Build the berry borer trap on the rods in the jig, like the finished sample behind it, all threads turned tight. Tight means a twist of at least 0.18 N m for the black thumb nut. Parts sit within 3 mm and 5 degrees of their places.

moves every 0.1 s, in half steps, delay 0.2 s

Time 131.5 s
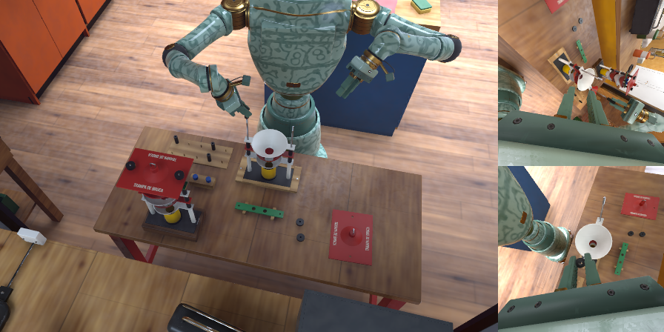C556 R494753474551585516529500404015e429734523 L569745485441572465438431462024e664733527

R500514502
R500510502
hold
hold
R500520500
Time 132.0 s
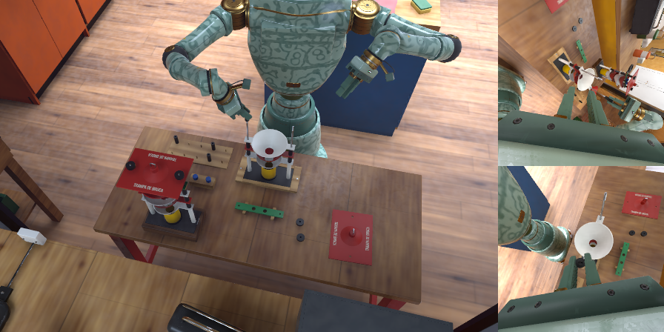C556 R494756474551585516529500404015e429736523 L569745485441572465438431462024e664733527

R500542500
R500558502
R498568501
R500578500
R500566500
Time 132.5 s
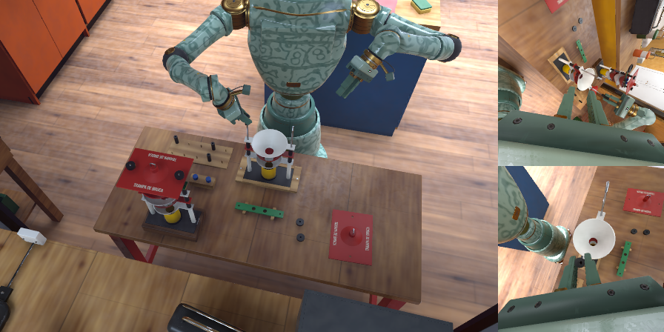C556 R494765474551585516529500404015e428739524 L569745485441572464438431462024e664733527

R501558502
R500548502
R500534500500500500504
R500520500
hold
